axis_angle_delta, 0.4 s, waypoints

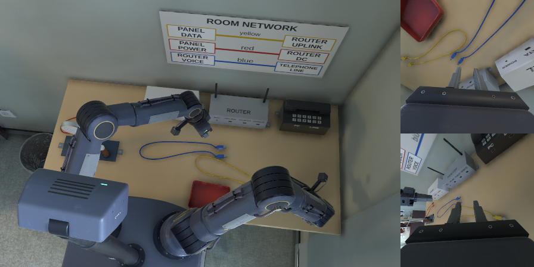R 316 -482 180, 68 43 -59, -6 -76 -64, 29. L 450 -182 161, 2 -19 -98, 75 66 -12, 29. Base. Camera -102 -260 1471, 38 6 -92, 13 -99 -1

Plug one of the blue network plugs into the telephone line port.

left position: 0.4 -6.0 -5.2; rotation: 0.33 -0.08 -0.94 26.2
base: 0.0 0.0 0.0
